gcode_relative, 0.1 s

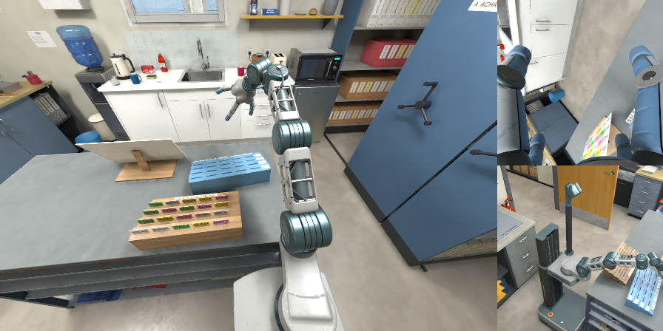R 834 149 345, 63 35 -70, -76 45 -47, 160, tips 0 -93 158, 93 0 158, 0 93 158, -93 0 158. Base. Camera 22 157 703, 71 -6 -70, -9 -100 0

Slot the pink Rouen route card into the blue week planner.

G91 G1 X2.3 Y21.9 Z1.2 A0.1 B-2.3 C3.1 S160.4
